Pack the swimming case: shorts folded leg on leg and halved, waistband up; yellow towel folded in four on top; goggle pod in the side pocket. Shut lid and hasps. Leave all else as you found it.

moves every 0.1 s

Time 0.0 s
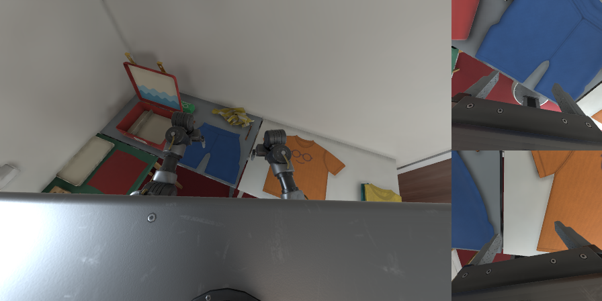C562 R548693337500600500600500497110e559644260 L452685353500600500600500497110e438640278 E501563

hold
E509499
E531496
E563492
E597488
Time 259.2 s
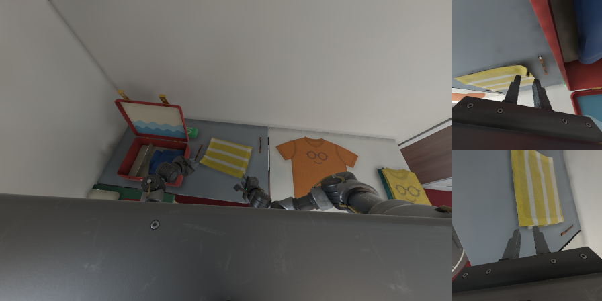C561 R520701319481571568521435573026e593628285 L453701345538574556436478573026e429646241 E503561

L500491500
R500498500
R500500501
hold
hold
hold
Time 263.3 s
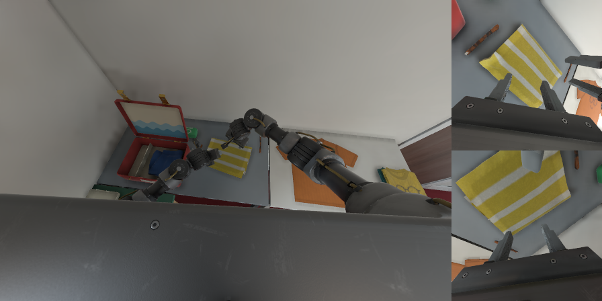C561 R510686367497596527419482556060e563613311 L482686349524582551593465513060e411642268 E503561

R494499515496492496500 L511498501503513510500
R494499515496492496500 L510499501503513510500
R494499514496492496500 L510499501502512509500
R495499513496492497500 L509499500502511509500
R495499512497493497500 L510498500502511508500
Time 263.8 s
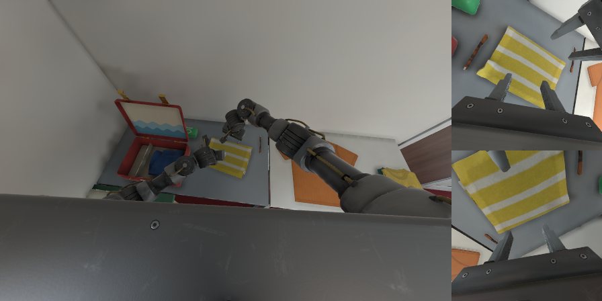C561 R507685374500598520411491545060e551604317 L487686349521584551598481491060e412639277 E503561

R495499512497493497500 L509499501502510508500
R495499511497493497500 L509499501502509508500
R495499512498494498500 L508499501502509507500
R495499511498495498500 L507500500502509507500
R496498512499495498500e469480500 L506500500502507506500
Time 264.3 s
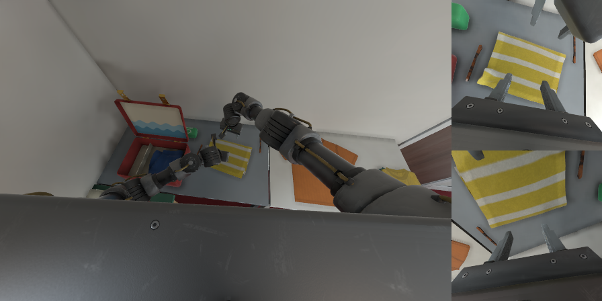C561 R504685380502599515406497535060e535593320 L491685349518584550597495475060e414637283 E503561

R497499507498495498500e478486499 L506500500502506505500
R500501502498497498500e490494499 L504499500501504503500e502496508
R500502499 L502500500
hold
hold
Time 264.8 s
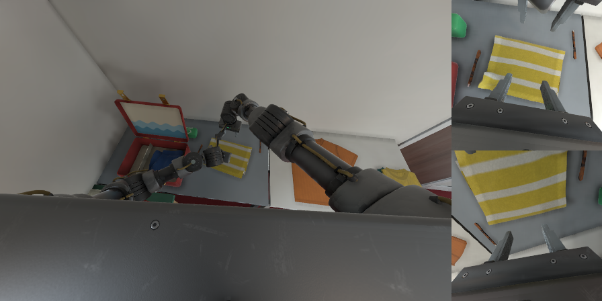C561 R503685381504599513405500531060e529589320 L493685350517584551595500469060e414636287 E503561

hold
R500501500 L500501500
R500507500e500507500 L500507500e501508500
R501516500e500516500 L500515500e501517500
R500524500e501524500 L500524500e501524500
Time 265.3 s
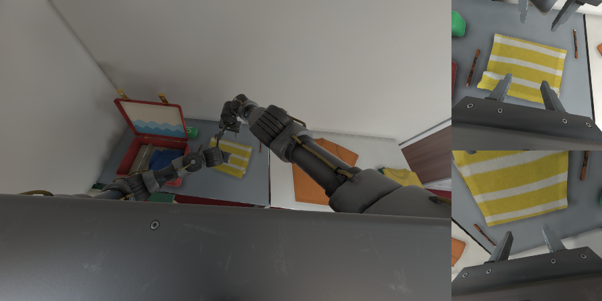C561 R503686381504599513405500531060e529590320 L493686350517584551595500469060e414636287 E503561

R500528501e503529498 L500528500e500524501
R500528501e502529498 L500528500e500523501
R500526500e501526499 L500525500e500522501
R500523500e500523500 L501522500e501523501
R500523500e500524500 L500523500e501523500
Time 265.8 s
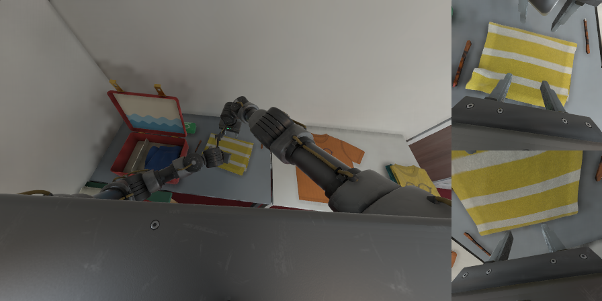C561 R504687381504599513405500531060e530591319 L493687350517584551595500469060e414635287 E503561

R500521500e500522500 L500522500e501523500
R500523500e500523500 L500523499e500523500
R500519500e498519501 L500519499e501523500
R500513500e497512502 L500513500e501521499
hold
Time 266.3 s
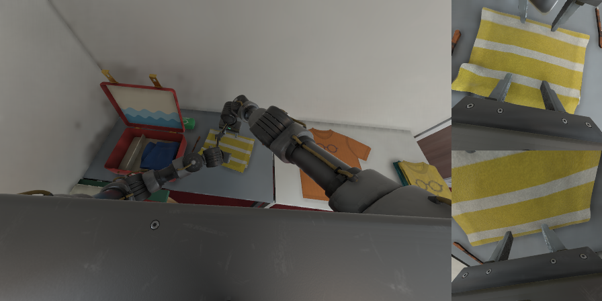C561 R504686381504599513405500531060e530590319 L493686350517584551595500469060e414636287 E503561

hold
hold
hold
hold
R499504500 L500503500
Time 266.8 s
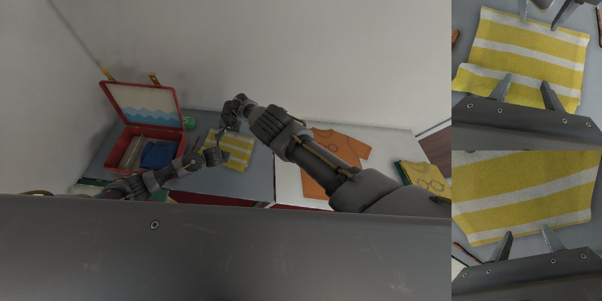C561 R503685381504599513405500531060e529589320 L493685350517584551595500469060e415636287 E503561

R499508500 L500506500
R500510499 L500508500500500501500
R500510500 L500509500
R500510500 L500509500
R500510500 L500508499499500500500
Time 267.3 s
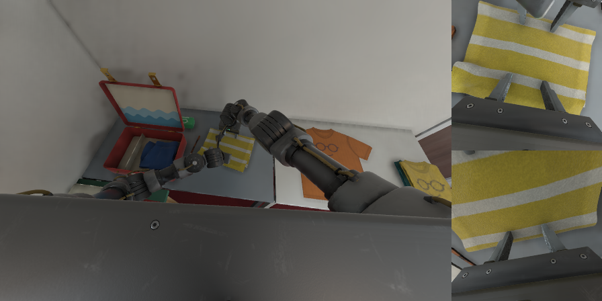C561 R503689381504599513405500531060e531594318 L493689350516585551595501469060e415635288 E503561

L500505499
R500503500
hold
hold
hold
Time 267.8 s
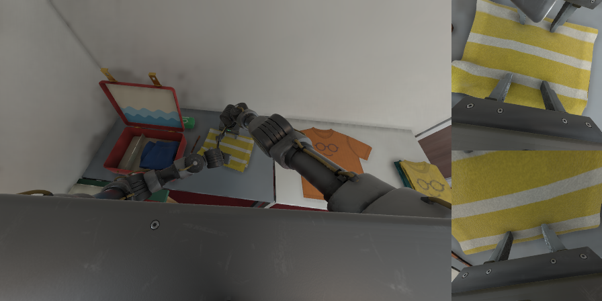C561 R503691381504599513405500531060e531596317 L493690350516585550595500469060e415635288 E503561

Re502505498
R500503500
hold
R500502499
hold
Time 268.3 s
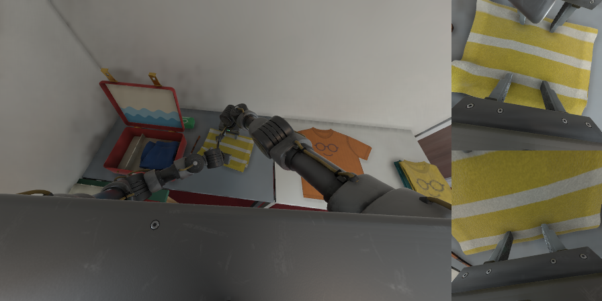C561 R503691382504599513405500531060e531597317 L493690350516585550595500469060e415635288 E503561

hold
L500502500
R500502500500500500490 L500502500500500500490
R500502500500500500490 L500502500500500500490
R500502499500500500490 L500502500500500500490
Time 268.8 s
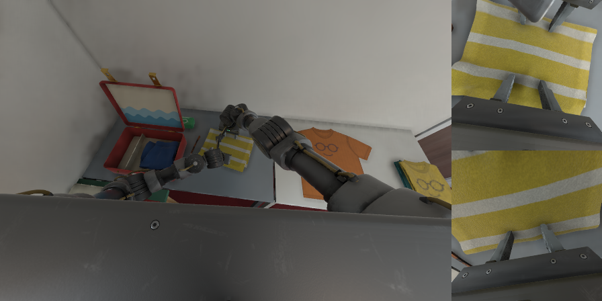C561 R503691382504599513405500531050e531597317 L493690350516585551595500469049e415635288 E503561

R500502500500500500490 L499502500499500500490
R501502500500500500490 L499502500499500500490
hold
hold
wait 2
L500502500500501501503
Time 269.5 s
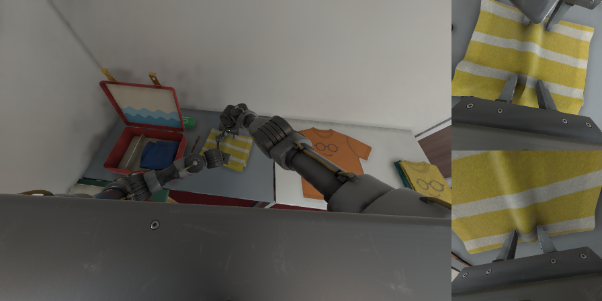C561 R503691382504599514405500531040e532597317 L493690350516585550595500469039e415636287 E503561

hold
hold
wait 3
R501502499500500500490 L500502500500500500490
R501502499500500500490 L500502500500500500490
R500502499499500500490 L499502500500500500490
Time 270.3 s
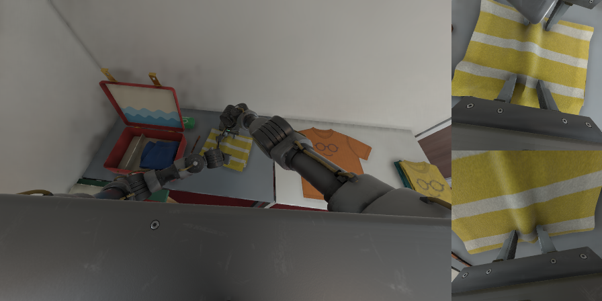C561 R503691382504599514405500531033e532597317 L493690350516585551595500469041e415635288 E503561

R500502499499500500490
L499502500499500500490
R501502500500500500497
hold
L500502500500500500497
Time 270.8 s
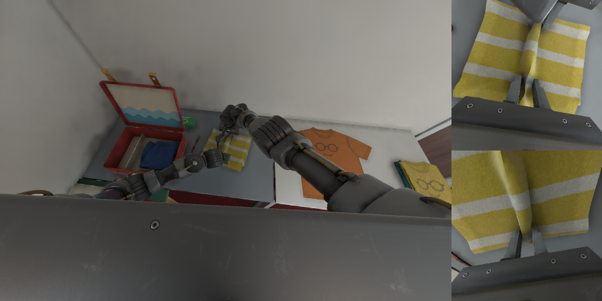C561 R503691381504599513405500531021e532597317 L493690350517585550595500469023e415636288 E503561

hold
hold
hold
hold
R500502500500500499490 L500503500499500501490
R500502500500500499490 L500503500499500501490
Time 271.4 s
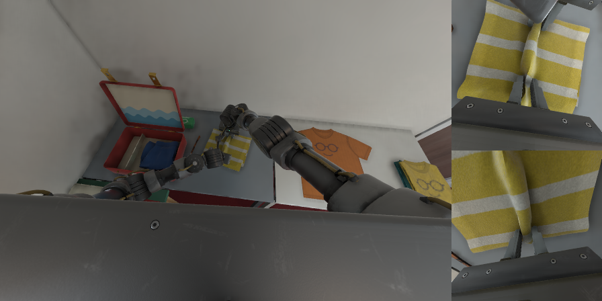C561 R503691382504599513405500531021e531597317 L493690350517585551595500469015e415636288 E503561

R501502500500500500490 L499504500500500501493
L499504500500500500493
R501502500500500500493 L499504500499500500493
R501502500500500500493 L499504499499500500495
R501502500500500500494 L499504499499500501495
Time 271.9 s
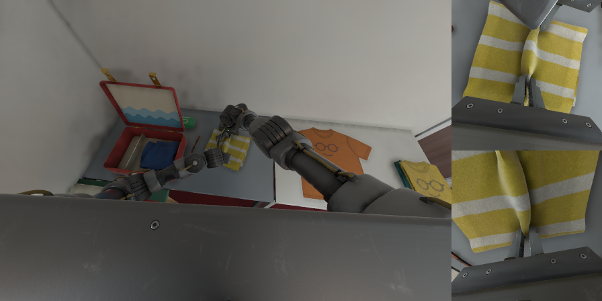C561 R503691381504599513405500531012e531597317 L493690350517585551595500469009e415636288 E503561

R501502501500500500494 L499504499499500501495
R501502501500500499494
hold
hold
R501503501500500500500
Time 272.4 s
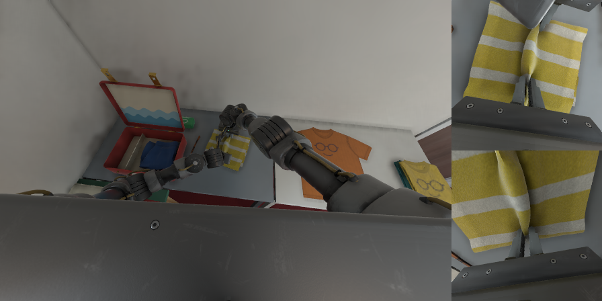C561 R503691381504599513405500531011e531597317 L493690350517585551595500469009e415635288 E503561

hold
hold
hold
R501502500
R502498500e503499500 L499500499e499496500
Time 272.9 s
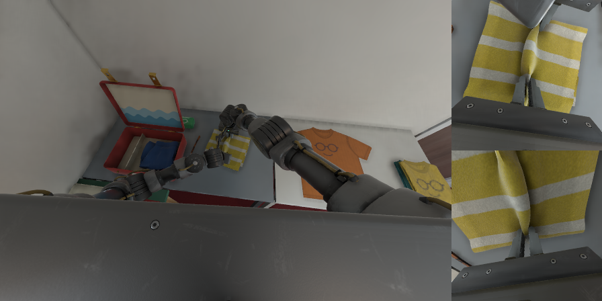C561 R503691381504599513405500531011e531597317 L493690350517585551595500469009e415635288 E503561

R502491501e503493499 L499493499e499489500
R501482501e502483500 L499484500e500481500
R500474500e502477501 L499476499e500478498
R500470499e504474503 L500470499e500477498
R501473499e503476502 L500473499e500478499
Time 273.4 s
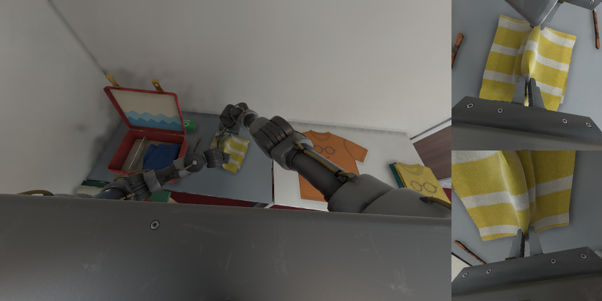C561 R503690381504599513405500531010e533597317 L493689350516585550595500469008e415636287 E503561

R501477500e501477501 L500477500e500478500
R501478501e500478500 L500479500e500478500
R500478501e500478500 L500479500e500478500
R500478500e500478500 L500478499e500478500
R500479499e500478500 L500479499e500478500
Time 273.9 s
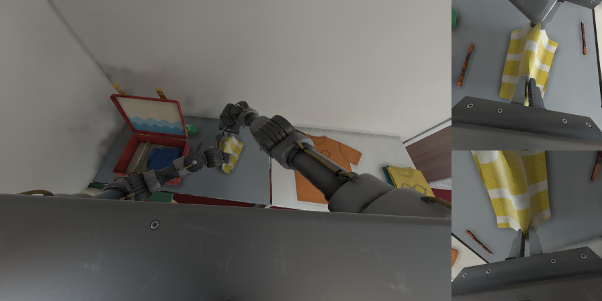C561 R503690381504599513405500531010e533597317 L493689350516585550595500469008e415635287 E503561

R500482500e498479498 L500482499e499477500
R501490500e496485497 L499490500e500482500
hold
hold
R499500501
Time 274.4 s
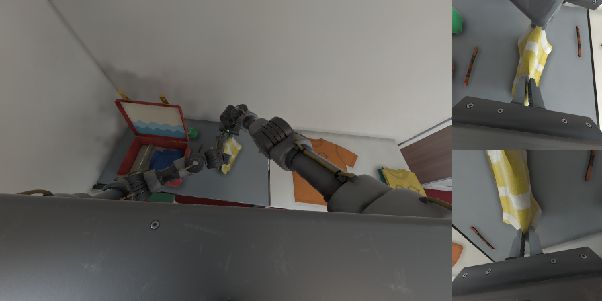C561 R504692381504599513405500531010e532598316 L493691350516585550595500469008e415635288 E503561

hold
hold
hold
hold
hold
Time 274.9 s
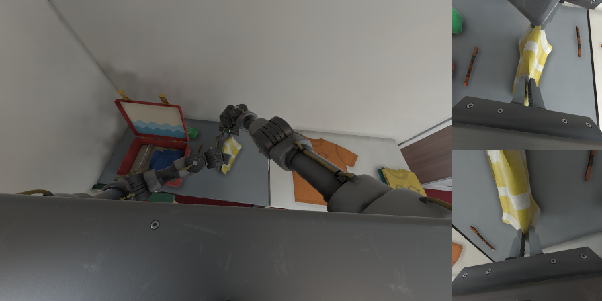C561 R503692381504599513405500531010e532598316 L493691350516585550595500469008e415635288 E503561

hold
hold
hold
hold
hold
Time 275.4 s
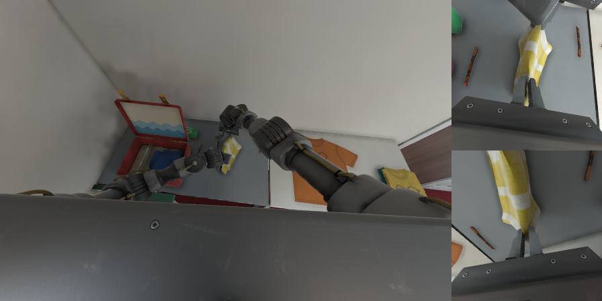C561 R503692381504599513405500531010e532598316 L493691350516585550595500469008e415635288 E503561

R501495501501503503500e514507501 L499495499501503503500
R503491499501506506500e527514501 L497491499502506505500
R506488496500508508500e536519499 L495488500502508508500
R507486494500509510500e536521496 L495487500501509509500
R506484493500510511500e535523492 L494485499502510510500
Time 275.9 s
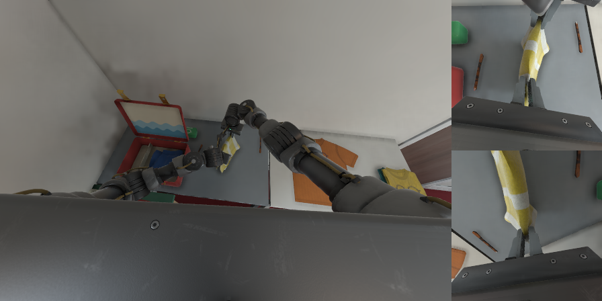C561 R505687380496599514409491540010e543604316 L491686350513585551591509460008e414634289 E503561

R505483492500511512500 L492485499502512511500
R503482491501512513500 L489484499503513512500
R503481491501513514500 L489483499503513513500
R503482490501514514500 L488483499503514513500
R502482489502515514500 L487483499504515514500
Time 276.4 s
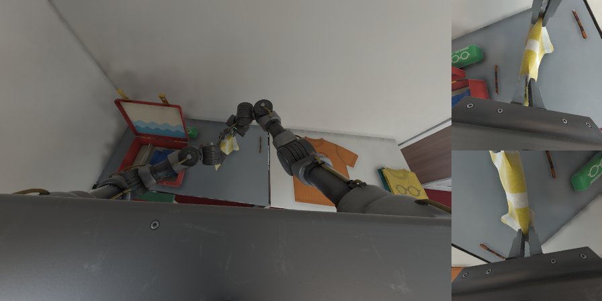C561 R506678376478596518423471557010e556616308 L487678350508585553577528443008e412633290 E503561

R500483487504515513500 L486484498506515512500
R498483486506515512500 L485483498508516510500
R497484484507515511500 L484484498508516509500
R495485483507515510500 L484485498508516509500
R494486482507515510500 L484487497507516509500
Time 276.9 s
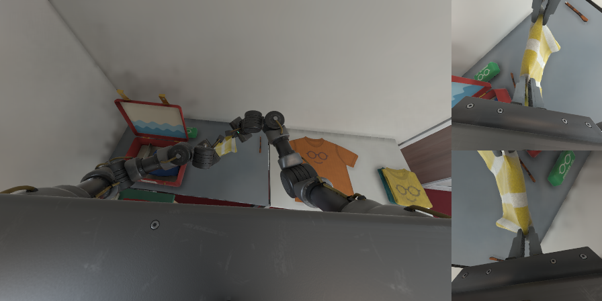C561 R505670369466588534446452570010e560630292 L479670349509579561554548431008e401625298 E503561

R494487481507514509500 L484488497507515508500
R493488481507513509500 L484489497507515508500
R493489482507512508500 L484489497507513507500
R492490482506511508500 L486492497505512507500
R493491483505510507500 L487494496505511506500
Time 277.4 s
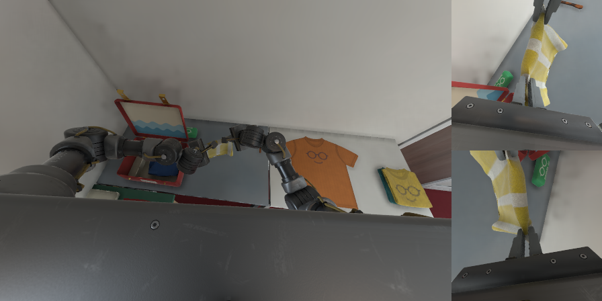C561 R502665360464578551470439573009e564639275 L472664348515572568530562427008e391601316 E503561

R493493485505509506500 L490496495504510505500
R494494487504508505500 L486494498504509505500
R497497492502505504500e511502491 L489498499502505504500
R499498497501502502500e503501494 L493500500
hold
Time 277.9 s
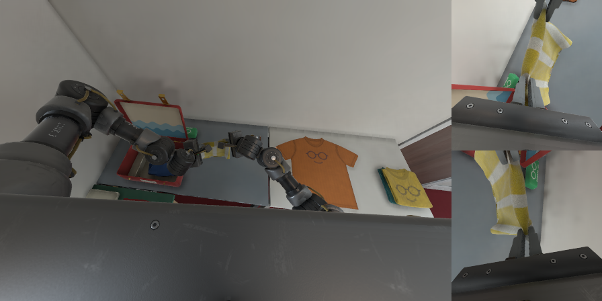C561 R499663355464573558482433572009e570641269 L467662347519570569519567428008e398578331 E503561

hold
hold
hold
hold
L499500499
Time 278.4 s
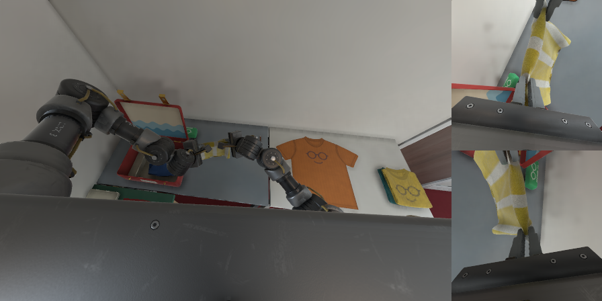C561 R499663355464573559482433572009e570641269 L467662347519570569519567428008e398578331 E503561

hold
hold
hold
hold
hold
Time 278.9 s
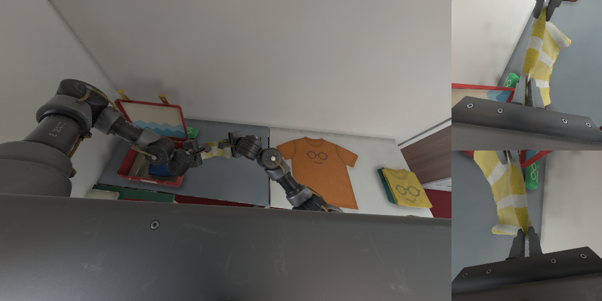C561 R499663355464573559482433572009e570641269 L467662347519570569519567428008e398578331 E503561

hold
hold
hold
hold
hold
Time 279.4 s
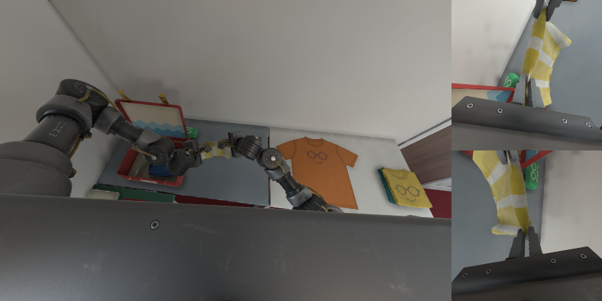C561 R499663355464573559482433572009e570641269 L467662347519570569519567428008e398578331 E503561

hold
hold
hold
hold
hold
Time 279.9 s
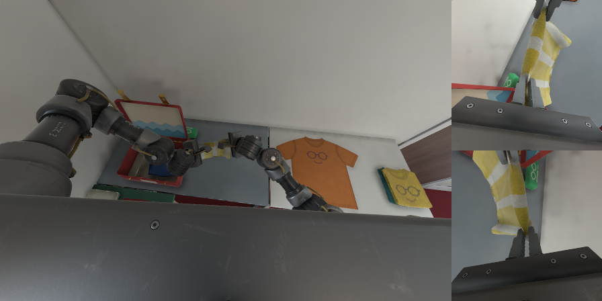C561 R499663355464573559482433572009e570641269 L467662347519570569519567428008e398578331 E503561

B500500504
B500500515
B500500530
R499500500 L497501499 B500500545
B500500558
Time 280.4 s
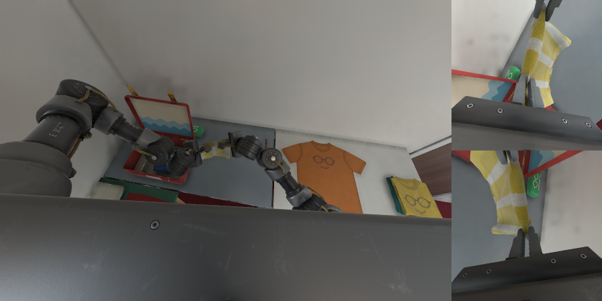C561 R499663354464573559482433572009e570641269 L467662347519570569518567428008e397578331 E503561

B500500566
R500499501 L498500499 B500500573
B500500575
R501499500 B500500574
B500500568
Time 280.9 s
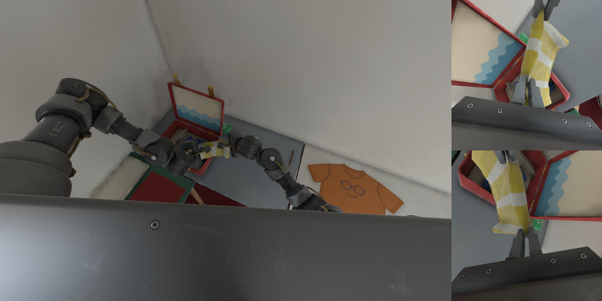C561 R498663355464573559483433572009e570641269 L467662346519570569518567428008e398578331 E503561

B500500559
B500500550
B500500536
R503500500 L501500500 B500500522
hold
